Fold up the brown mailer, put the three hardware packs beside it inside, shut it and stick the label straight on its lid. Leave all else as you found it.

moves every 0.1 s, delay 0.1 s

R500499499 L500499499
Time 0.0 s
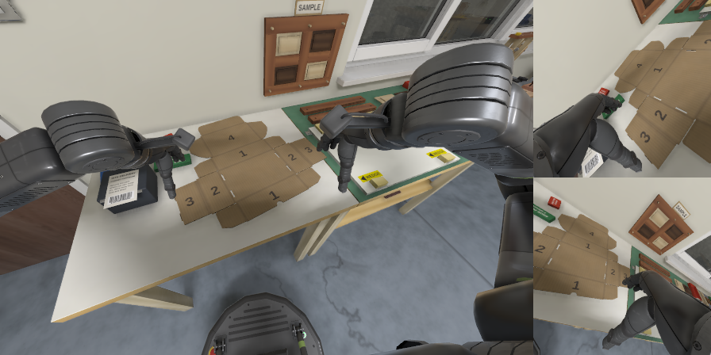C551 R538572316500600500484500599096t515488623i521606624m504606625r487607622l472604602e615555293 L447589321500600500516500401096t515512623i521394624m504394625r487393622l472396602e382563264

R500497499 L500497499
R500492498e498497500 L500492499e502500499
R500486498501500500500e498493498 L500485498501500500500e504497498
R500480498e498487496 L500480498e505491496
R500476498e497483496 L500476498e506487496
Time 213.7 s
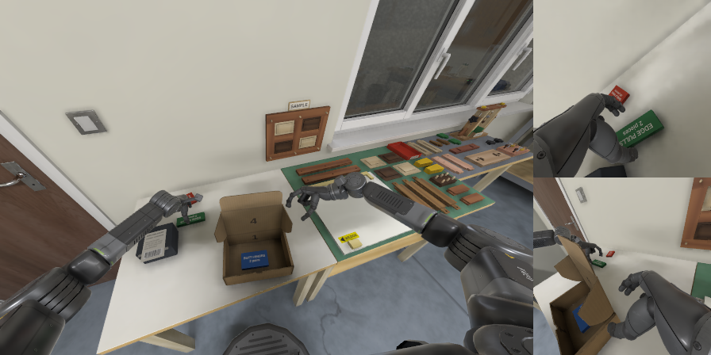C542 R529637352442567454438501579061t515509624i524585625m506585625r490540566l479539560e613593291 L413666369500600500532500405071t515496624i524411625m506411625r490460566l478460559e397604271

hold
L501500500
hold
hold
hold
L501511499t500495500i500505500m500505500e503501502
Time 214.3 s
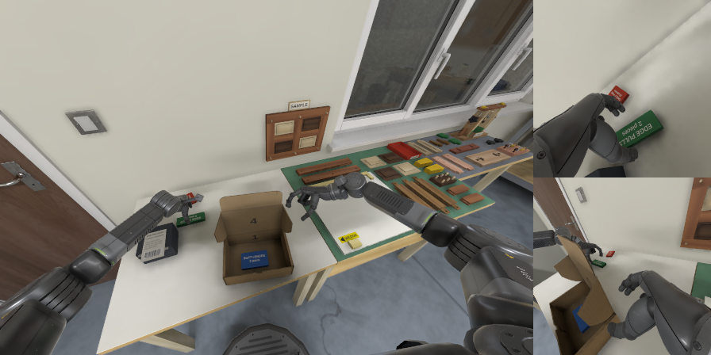C542 R529637352442567453438501579061t515509624i524585625m506585625r490540566l479539560e613593291 L413666370500600500532500405071t515496624i524411625m506411625r490460566l478460559e398604271

L501522498
L501524498t500495500i500505500m500505500
L500517499t500496500i500505500m500505500
L500508500t500496500i500505500m500505500
L500502499t500496500i500505500m500505500
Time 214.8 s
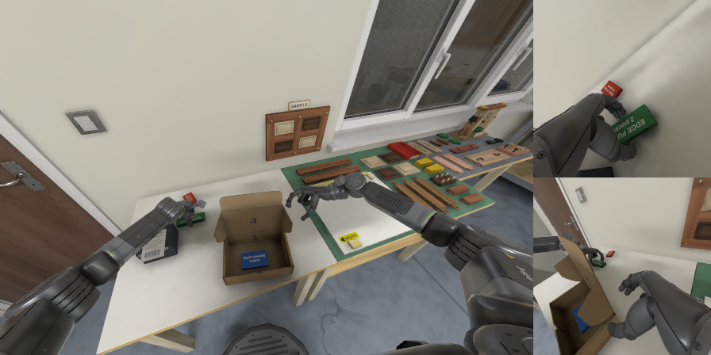C542 R529637352442567453438501579061t515509624i524585625m506585625r490540566l479539560e613593291 L414675369500600500532500405058t515490624i524418625m506417625r490460566l478460559e400606272

Lt500496500i500505500m500505500
Lt500496500i500505500m500505500
Lt500496500i500505500m500505500
Lt500496500i500505500m500505500
Lt500496500i500505500m500505500
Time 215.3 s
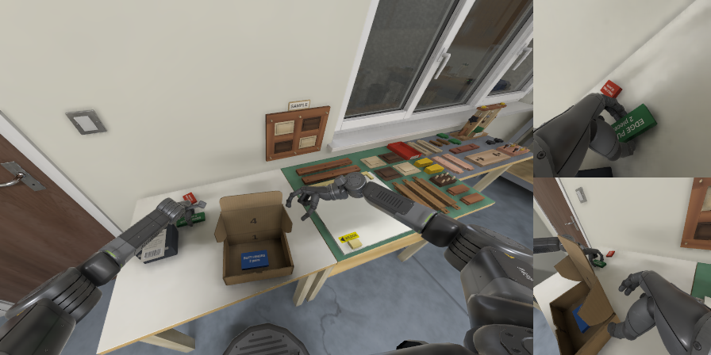C542 R529637352442567453438501579061t515509624i524585625m506585625r490540566l479539560e613593291 L414676369500600500532500405045t515485624i524425625m506425625r490460566l478460559e401606272

Lt500496500i500505500m500505500
Lt499500500i500502500m500505500
Lt500495499i499502499m500502499r500500499
Lt501489498i499504499m500503498r500500497l501500498
Lt501483497i499506499m500505498
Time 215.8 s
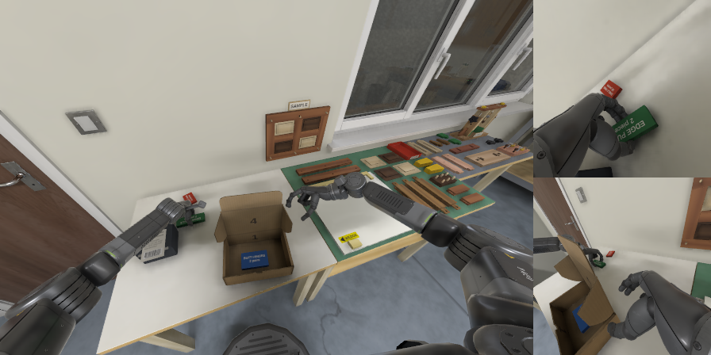C542 R529637352442567453438501579061t515509624i524585625m506585625r490540566l479539560e613593291 L414676369500600500532500405039t515483624i524429625m506429626r490460566l478460559e401606272

Lt501485498m500506498r500500497l501500497
Lt501485498i499508499m500508498r500500497
Lt501486498r500500497l501500498
Lr500500497l500500498
Lr500500497l500500498
hold
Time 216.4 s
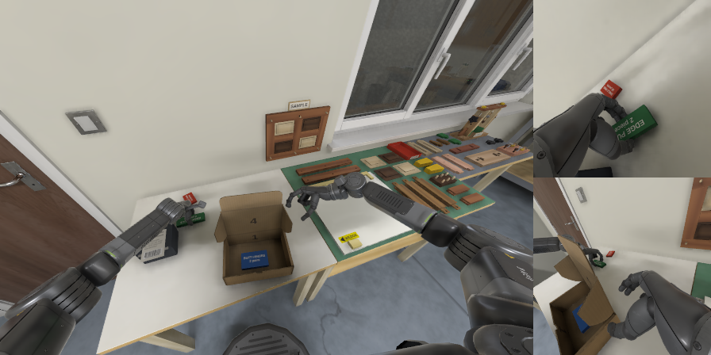C542 R529637352442567453438501579061t515509624i524585625m506585625r490540566l479539560e613593291 L414676369500600500532500405037t515481624i524429626m507429625r490460561l479460555e401606272

Lr500499497l500499498
hold
hold
L500485499r500499499l500499498
L500471498
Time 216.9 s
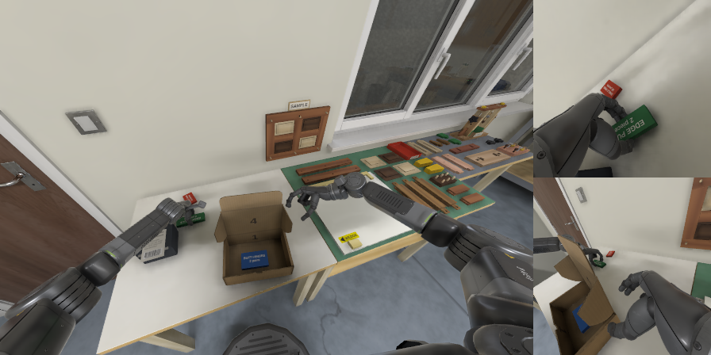C542 R529637352442567453438501579061t515509624i524585625m506585625r490540566l479539560e613593291 L414675369500600500532500405037t515481624i523429626m507429625r490459557l478459552e401606272

L500457497
L502454493r499499499
L505453488
L508459480e481486491
L513470468499502500500
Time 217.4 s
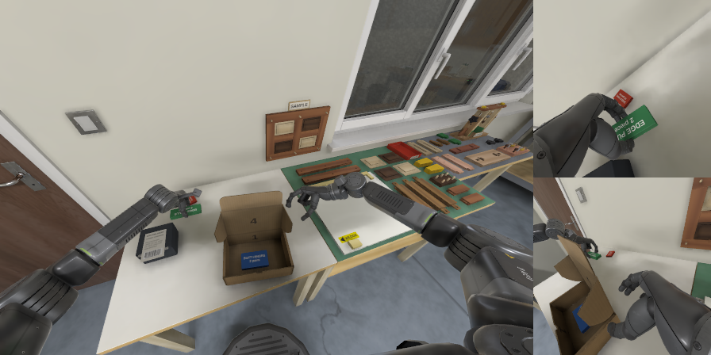C542 R529637352442567453438501579061t515509624i524585625m506585625r490540566l479539560e613593291 L415655366500600500532500405037t515481624i523429626m507429625r490458556l478458551e393601269

L518481456499503500500
L522491449500503499500
L522496447500503499500
L522499447499503500500
L522500447499503500500e488499476
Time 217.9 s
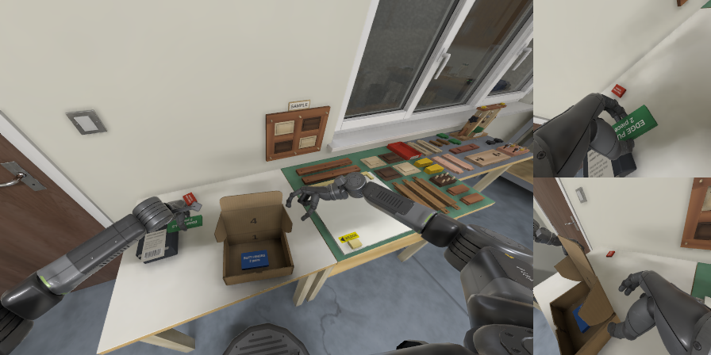C542 R529637352442567453438501579061t515509624i524585625m506585625r490540566l479539560e613593291 L425647344500600501527501404037t515481624i523429626m507429625r490458556l478458551e384599257

L524501447e490499478
L525501448499502500500
L526501448499502500500
L526502450500502500500
L526507451500502499500
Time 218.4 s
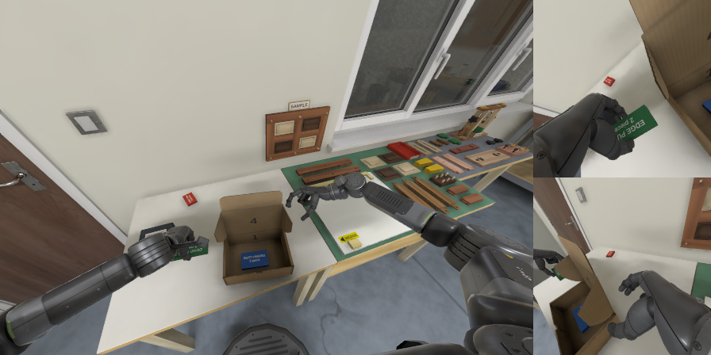C542 R529637353442567453438501579061t515509624i524585625m506585625r490540566l479539560e612593291 L438648317500600500524500403037t515481624i523429626m507429625r490458556l478458551e380600246

L526511454
L532508465499502500500
L541502479499502500500e525526513
L549498492500502500500e536531526
L554496498500502500500e546533531
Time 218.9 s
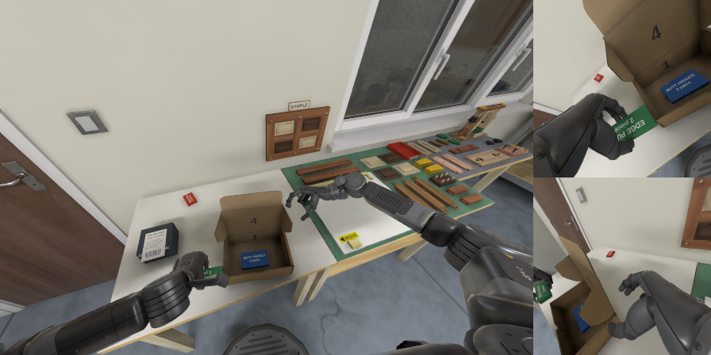C542 R529637353442567454438501579061t515509624i524585625m506585625r490540566l479539560e613593292 L455651301500600500521500402037t515481624i523430626m507429625r490458556l478458551e386609243

L556497505e552531533
L554497511499501500500e554524533
L550498519e550516531
L544499526500502500500e545508530
L532502537e533500527
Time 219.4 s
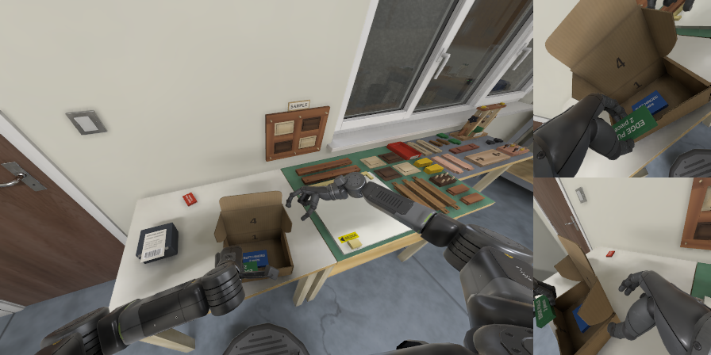C542 R529637353442567454438501579061t515509624i524585625m506585625r490540566l479539560e612593291 L482650306500600499519500402037t515481624i523429626m507429625r490458556l478458551e410623259

L520506544e523496523
L509517540e512497513
L503529527500501499500e505501503
L499538513e500505494
L498539503e499506489
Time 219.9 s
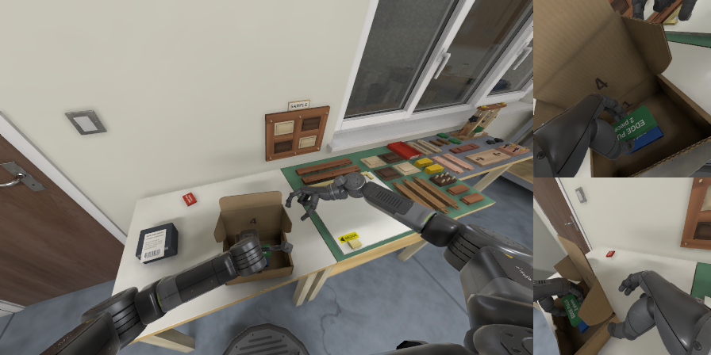C542 R529637352442566453438501579061t515509624i524585625m506585625r490540566l479539560e612593291 L490659324500600499517499401037t515481624i523429626m507429625r490458556l478458551e422622268

L498531499e499506490
L498521499e500504493
L498510499e500502497
hold
hold
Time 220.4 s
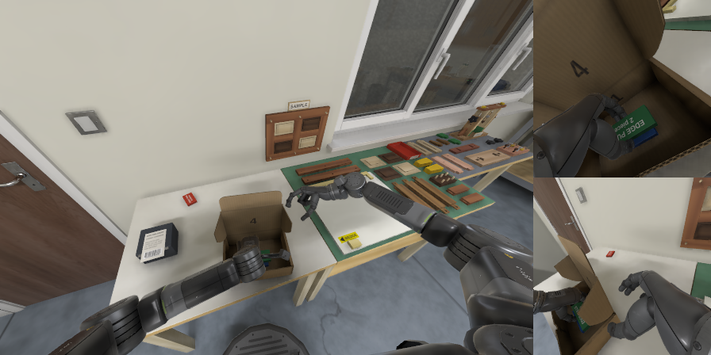C542 R529637352442567453438501579061t515509624i524585625m506585625r490540566l479539560e612593291 L490671325500600499516499401037t515481624i523430626m507430625r490458556l478458551e422625265

Lt500489498i500505499m499505499r500499500
Lt500496500i500502500m500502500
Lt500501500i500499500m500499500r500501500
Lt500501500r500501500
Lt500501500i500498500m500498500
Lt500502500i500497500m500497500
Lt500505500i500492500m500493500r500500501l500501501
L499499499501500500500t500510500i500488500m500488500r500502503
Lt500513500i500485500m500485500r500501506l500501504
Lt500508500r500501504
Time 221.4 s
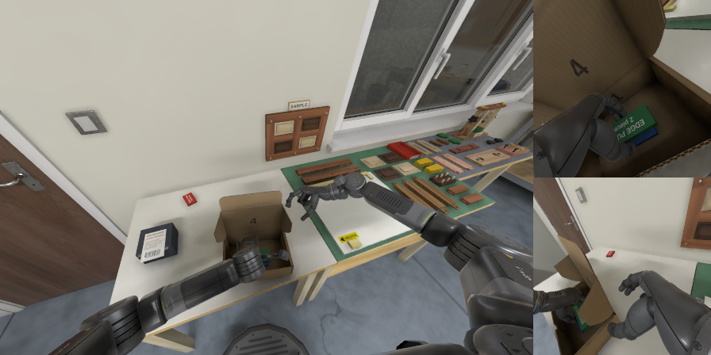C542 R529637352442566453438501579061t515509624i524585625m506585625r490540566l479539560e612593291 L489671324500600500516500401052t515488625i524421626m506421625r490459557l478459551e422625265

Lr500500503l501501506
Lr500500502
L499498499r500500502l501501504
L499491499r500500502
L499481499r500500502
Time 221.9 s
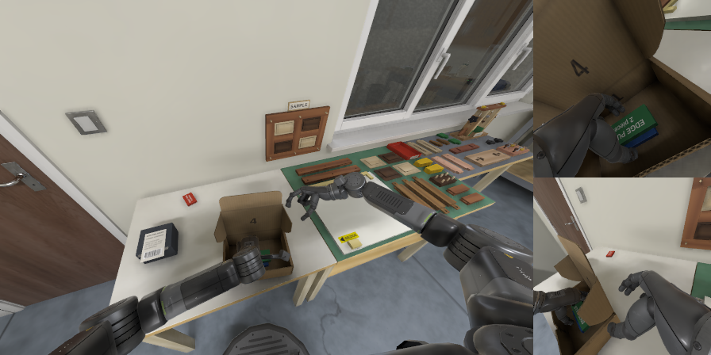C542 R529637352442566453438501579061t515509624i524585625m506585625r490540566l479539560e612593291 L489671324500600500516500401071t515496625i524410626m506410625r490460563l479461558e422625265

L499466496500502500500r500500502
L499456491500504500500r500500502e493491510
L496461477500506500500e488493504
L492475464500506500500e483497493
L482489457499506500500
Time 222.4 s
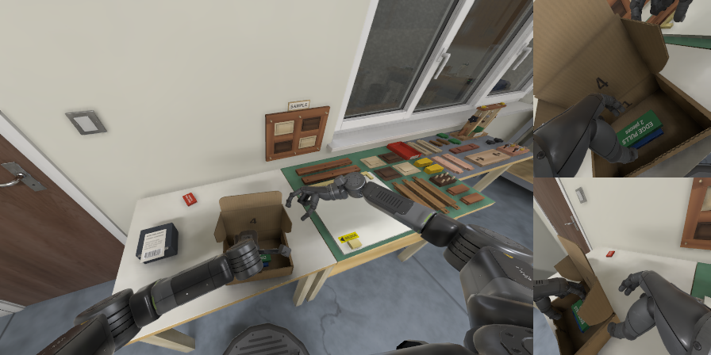C542 R529637352442566453438501579061t515509624i524585625m506585625r490540566l479539560e612593291 L489655320500600501512500401071t515496625i524410626m506410625r490460566l479461559e419622267

L473494459500506500500
L461498465500506500500
L452499474500505500500
L446500485499505500500e443469469
L444500493499506500500e444459470
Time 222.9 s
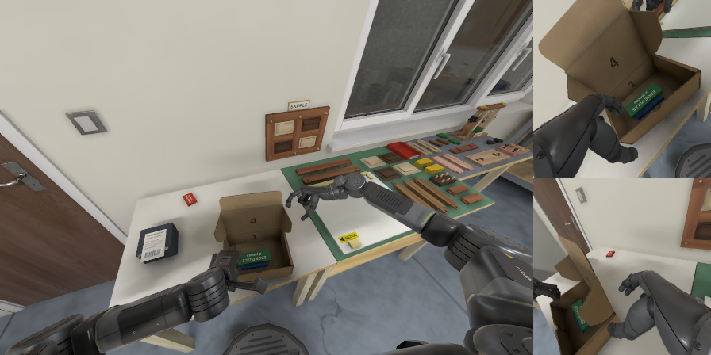C542 R529637353442567454438501579061t515509624i524585625m506585625r490540566l479539560e612593291 L474652302500600501502501400071t515496625i524410626m506410625r490460566l479461559e399618253

L443500501500506500500e448453469
L443499505500506500500e455450469
L444495509500506500500
L446490513500505500500
L448488517500505500500
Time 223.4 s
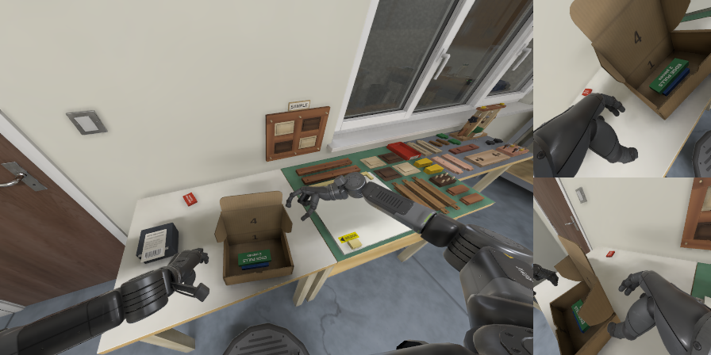C542 R529637353442567454438501579061t515509624i524585625m506585625r490540566l479539560e612593291 L445652302500600500491500400071t515496625i524410626m506410625r490460566l479461559e375595238

L449489518500506500500
L447493519500506500500
L446497518500506500500
L447499518500506500500
L447499518500506500500
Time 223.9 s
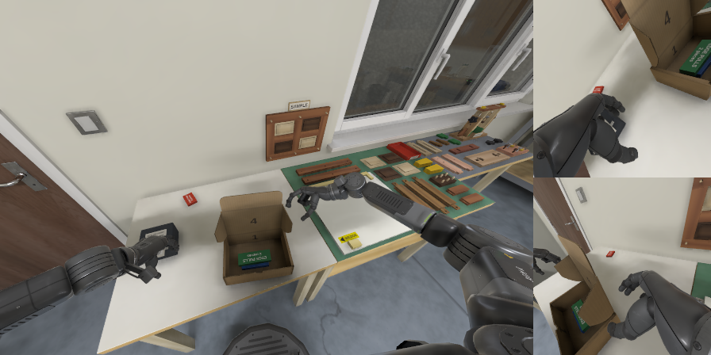C542 R529637353442567453438501579061t515509624i524585625m506585625r490540566l479539560e612593291 L418648311500600499481499402071t515496625i524410626m506410625r490460566l479461559e367576229

L446499518501505500500
L446499518501505500500
L447500518500506500500
L448500518500507500500
L447499518500506500500
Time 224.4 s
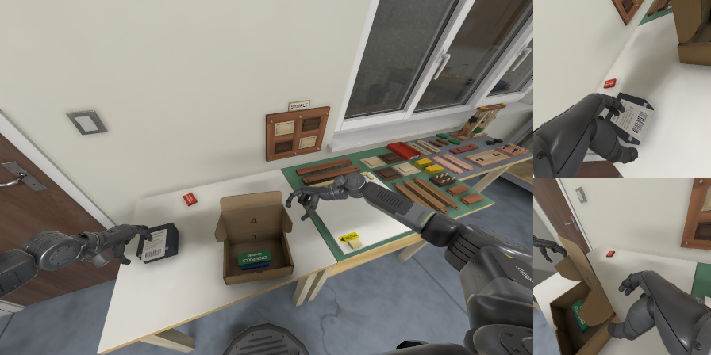C542 R529637353442567454438501579061t515509624i524585625m506585625r490540566l479539560e613593291 L390648321500600500471500404071t515496625i524410626m506410625r490460566l479461559e366571228

L446500518500506501500
L448502518500506501500
L451504517501506501500
L469503510501504500500
L488501503
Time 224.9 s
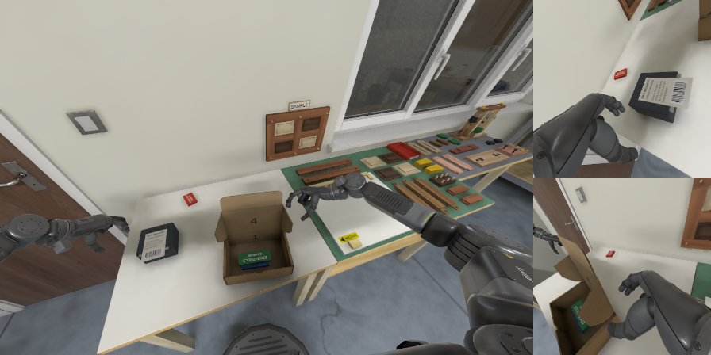C542 R529637353442567454438501579061t515509624i524585625m506585625r490540566l479539560e613593291 L363649330500600500461500408071t515496625i524410626m506410625r490460566l479461559e368578237

hold
L501498498
hold
hold
hold
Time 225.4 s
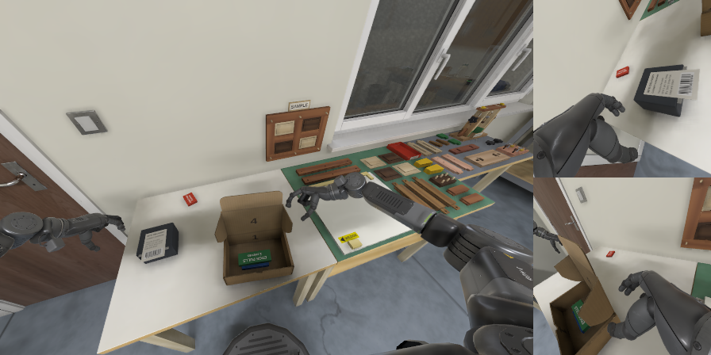C542 R529637353442567453438501579061t515509624i524585625m506585625r490540566l479539560e613593291 L360650331500600500460500408071t515496625i524410626m506410625r490460566l479461559e369579239

R501499500
R501499500 L501499499
hold
L501499499
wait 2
B501501497
B503505486
B507510470
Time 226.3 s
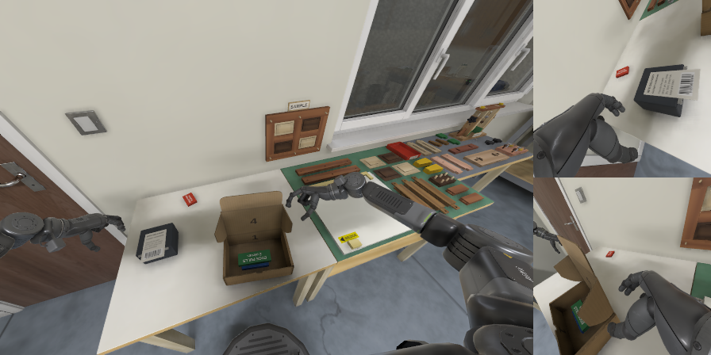C542 R529637353442567454438501579061t515509624i524585625m506585625r490540566l479539560e612593292 L360650331500600500460500408071t515496625i524410626m506410625r490460566l479461559e369579239

B510515455
B513519443
B515522435
B517523429
B518523427
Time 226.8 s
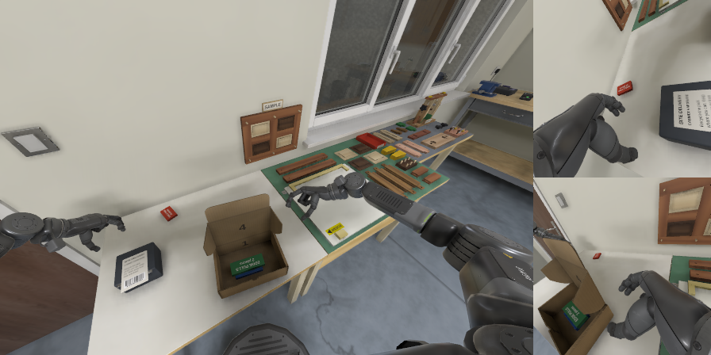C542 R529637353442567454438501579061t515509624i524585625m506585625r490540566l479539560e613593294 L360650331500600500460500408071t515496625i524410626m506410625r490460566l479461559e370579235

B517522429
B515521435
B513518444
B510514456
B507509471
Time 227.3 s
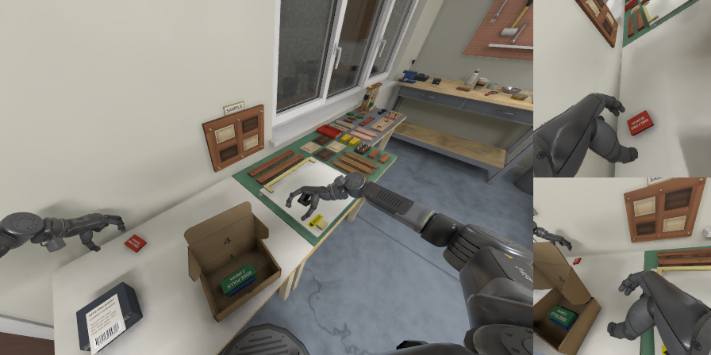C542 R529637353442567453438501579061t515509624i524585625m506585625r490540566l479539560e613593291 L361650331501600500460500408071t515496625i524410626m506410625r490460566l479461559e370579239

B503505486
hold
hold
hold
hold
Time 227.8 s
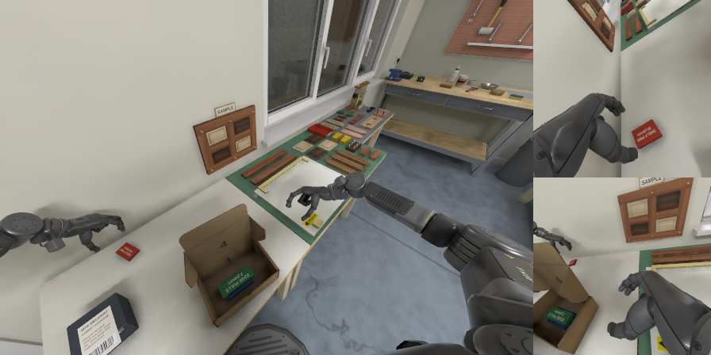C542 R529637353442567454438501579061t515509624i524585625m506585625r490540566l479539560e613593291 L360650331500600500460500408071t515496625i524410626m506410625r490460566l479461559e369579239

hold
hold
hold
hold
L503521500m500502500
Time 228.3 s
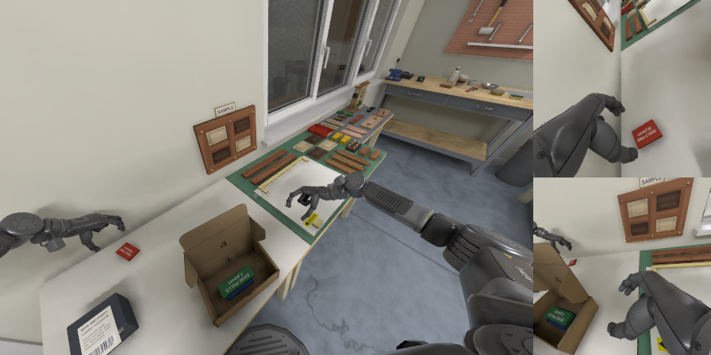C542 R529637353442567453438501579061t515509624i524585625m506585625r490540566l479539560e613593291 L360650331500600500460500408071t515496625i524410626m506410625r490460566l479461559e369579239

L504544501t500496500i500503500m500505500
L505556500
L503549501i500503500m500505500
L502537500t500497500i500503500m500505500
L501522500t500497500i500503500m500505500
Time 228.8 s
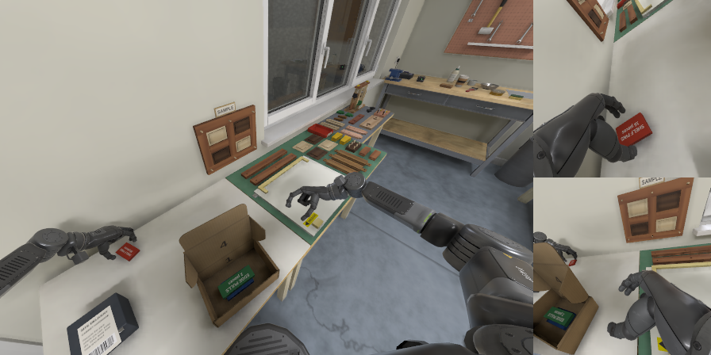C542 R529637353442567453438501579061t515509624i524585625m506585625r490540566l479539560e613593291 L362672331501600500460500408063t515493625i524413626m506416625r490460566l479461559e374590244

L500509499500500501500t500497500i500504500m500505500
Lt500496500i500504500m500505500
L501499499t500496500i500504500m500505500
Lt500496500i500504500m500505500
Lt500496500i500505500m500505500
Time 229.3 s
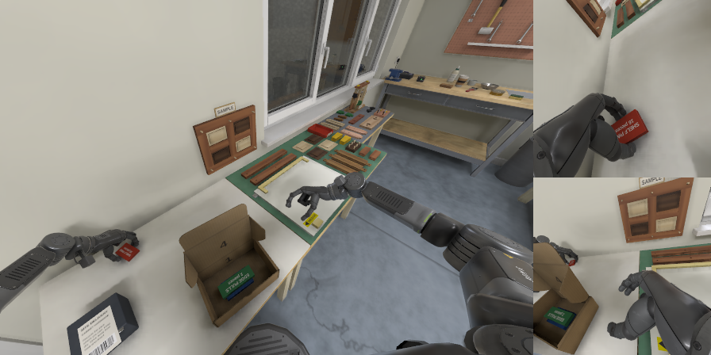C542 R529637353442567453438501579061t515509624i524585625m506585625r490540566l479539560e613593291 L362676331500600500460500408051t515487625i524419626m506424626r490460566l479461559e377594247

Lt500496500i500505500m500505500
Lt500501500i500505500m500500499
Li500506500
Li500506500
Li500506499
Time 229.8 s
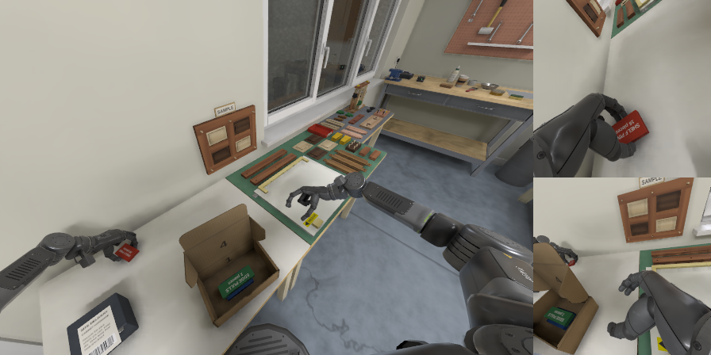C542 R529637353442567453438501579061t515509624i524585625m506585625r490540566l479539560e613593291 L362676331500600500460500408047t515488625i524426626m506425625r490460566l479461559e377594247

Lt500493499i500502499m500502500
Lt501486499i499503499m500505500r500500497l500499498
Lt501482498i499505499m500507499l501500497
Lt501485498i499508498r500500497l501500497
Lt501485498i499510498m500508498r500500497l501500498
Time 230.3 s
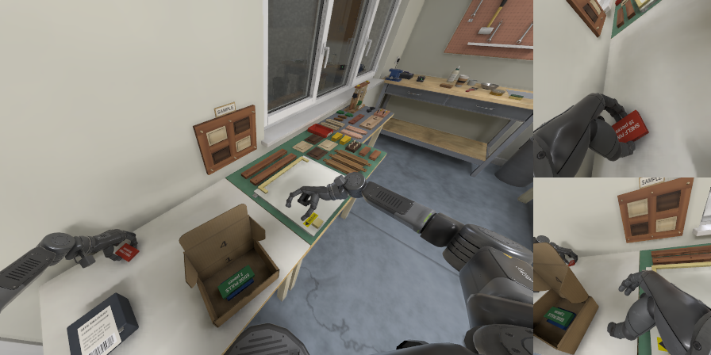C542 R529637353442567453438501579061t515509624i524585625m506585625r490540566l479539560e613593291 L362676331500600500460500408043t515485625i524427625m506427625r490460564l479461557e377594247

L501498499r500500497l500500498
Ll500500498
Lr500500497l500500498
hold
Lr500499497l500499498
hold
L501491499
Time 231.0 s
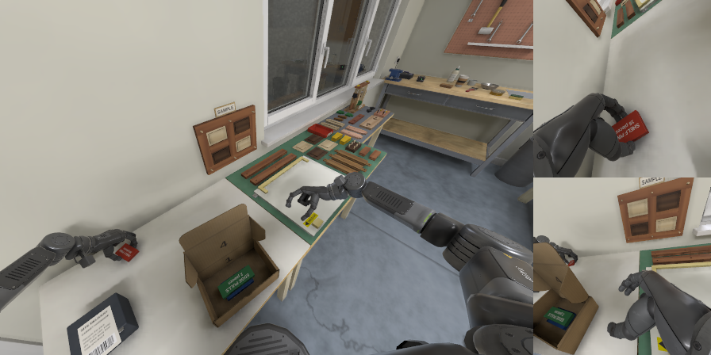C542 R529637353442567453438501579061t515509624i524585625m506585625r490540566l479539560e613593291 L362676331500600500460500408042t515485625i524428625m507428625r490460559l479460553e377594247

L501478499r500499499l500499499
L500467499e487479490
L500463499
L501463499r499499499l500499499
L501464500
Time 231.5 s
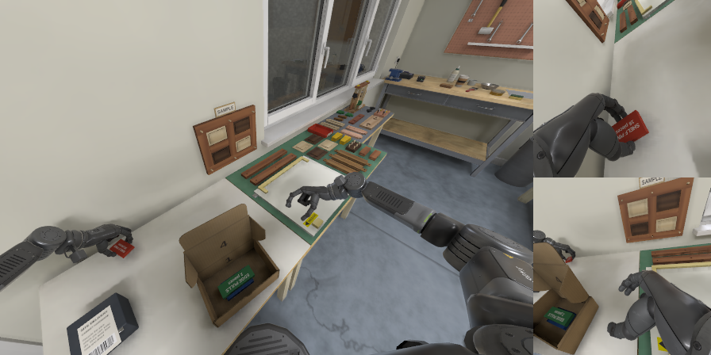C542 R529637353442567453438501579061t515509624i524585625m506585625r490540566l479539560e613593291 L362665331500600500460500408042t515485625i524428625m507428625r490459557l478459552e372587243

L501464500
L501464499r500498499
L500471499
L500485499
hold
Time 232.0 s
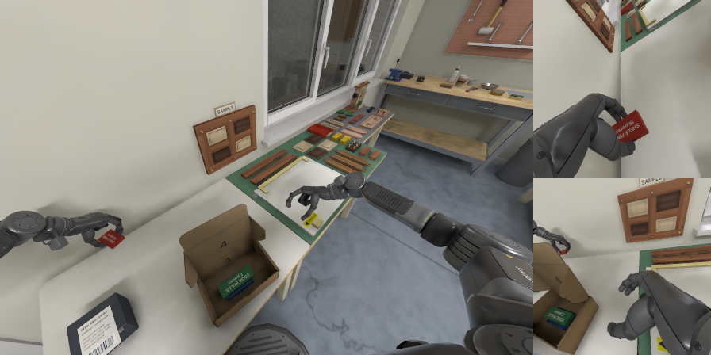C542 R529637353442567453438501579061t515509624i524585625m506585625r490540566l479539560e613593291 L362648331500600500460500408042t515485625i524428625m507428625r490457556l478458551e369579239

hold
hold
hold
B499498504
B496494514
B493488529
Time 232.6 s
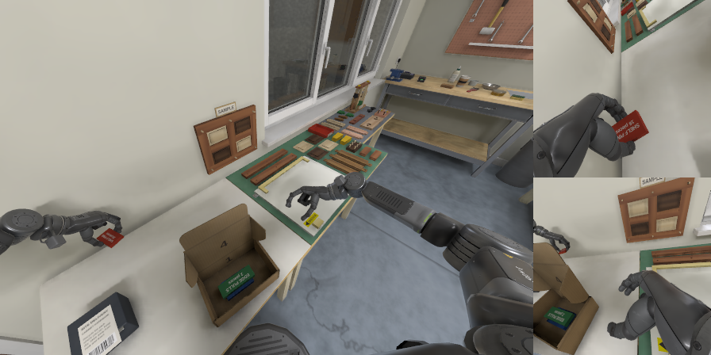C542 R529637353442567453438501579061t515509624i524585625m506585625r490540566l479539560e613593291 L362648331500600500460500408042t515485625i524428625m507428625r490457556l478458551e369578239

B489481544
B487475557
B485471566
B484469571
B483469572
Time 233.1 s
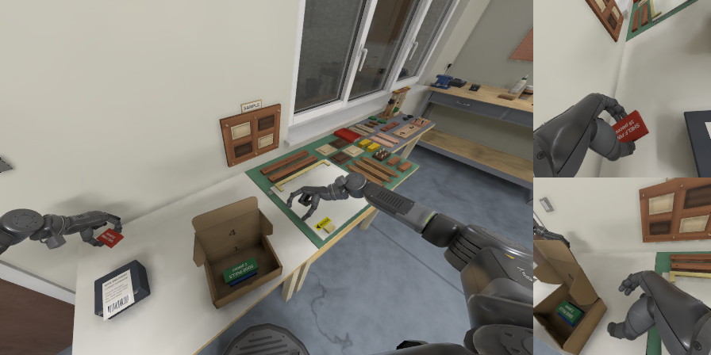C542 R530637353442567454438501579061t515509624i524585625m506585625r490540566l479539560e613593289 L362647331500600500460500408042t515485625i524428625m507428625r490457556l478458551e367578243

B484470570
B485472565
L501499500 B487476556
B490481544
B493488529
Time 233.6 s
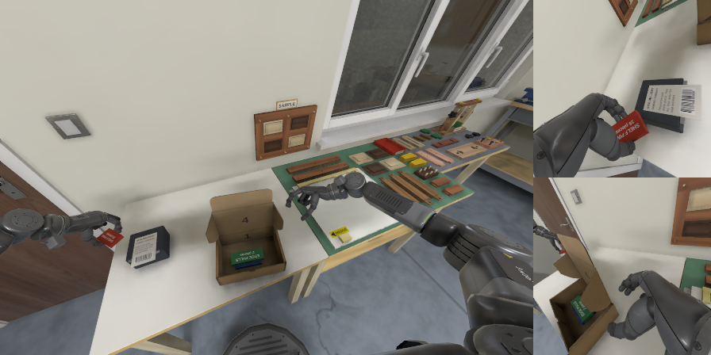C542 R529637353442567453438501579061t515509624i524585625m506585625r490540566l479539560e612593292 L361647331500600500460500408042t515485625i524428625m507428625r490457556l478458551e368578239

B496494514
hold
Lt502484498
hold
hold
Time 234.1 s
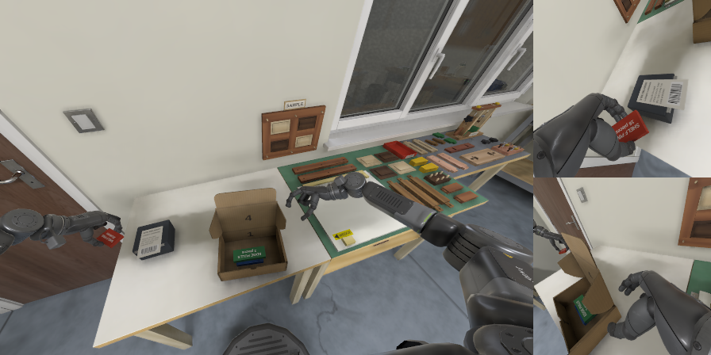C542 R529637353442567453438501579061t515509624i524585625m506585625r490540566l479539560e613593291 L362648331500600500460500408042t515485625i524428625m507428625r490457556l478458551e369578239

Lm499508497
hold
hold
hold
L521500493500498500500
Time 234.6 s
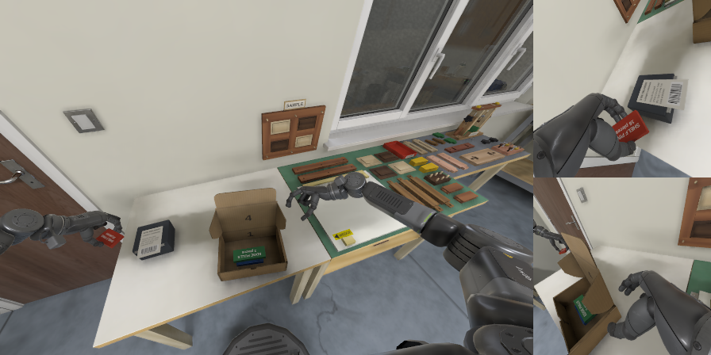C542 R529637353442567453438501579061t515509624i524585625m506585625r490540566l479539560e613593291 L362647331500600500460500408042t516485625i523428625m506428625r490457556l478458551e369578239

L542501486500495500500
L554501480500494500500t500484497i500508499m500507498
L553499480501494500500
L554499481500494500500
L553498483500494499500
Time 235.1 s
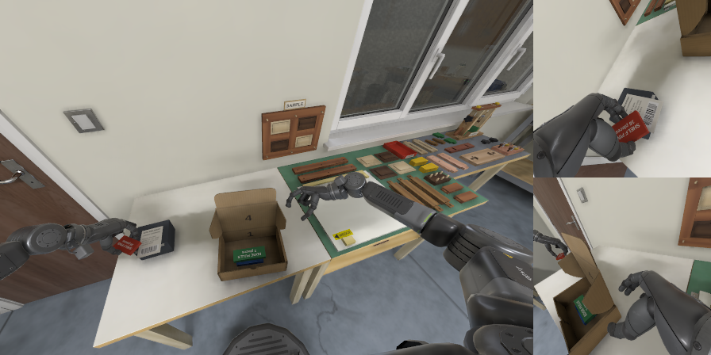C542 R529637353442567454438501579061t515509624i524585625m506585625r490540566l479539560e613593292 L383648324499600500468500405042t516485624i524428626m506428625r490457556l478458551e366574231

L552498483500494499500
L553499482500494499500
L552499482500494500500
L553499482500494500500
L552499483500494500500
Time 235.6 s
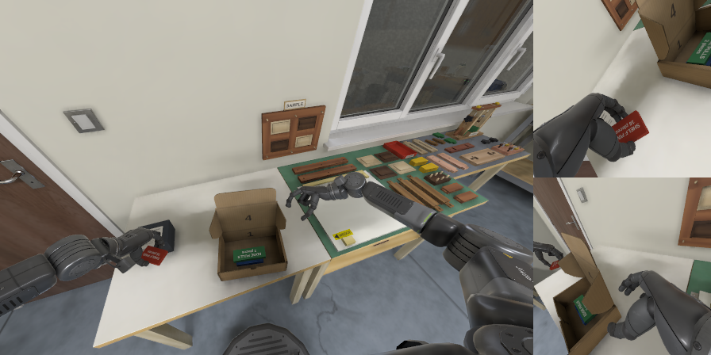C542 R529637353442567453438501579061t515509624i524585625m506585625r490540566l479539560e613593292 L410648316500600500478500403042t515485624i524428626m506428625r490457556l478458551e366574228

L552500483500494499500
L551504482500494499500e510527515
L550509482499494500500e513533517
L550509484500494500500e518539520
L551506487500494500500
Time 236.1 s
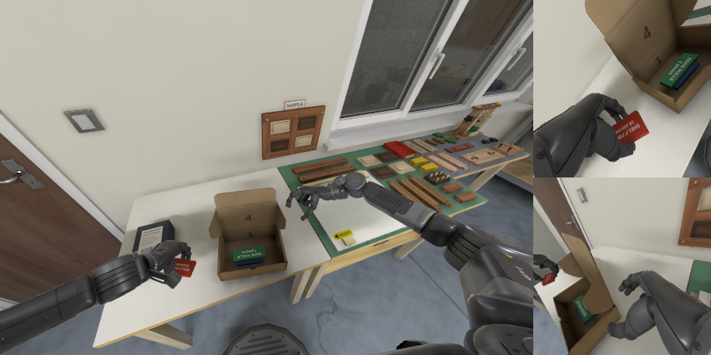C542 R529637353442567454438501579061t515509624i524585625m506585625r490540566l479539560e612593292 L436651307500600500488500401042t515485624i524428626m506428625r490457556l478458551e370586234

L553500490500494500500
L555496494500495500500
L554496499500495500500
L553497504499494500500e550538536
L551498512499494500500e554531538
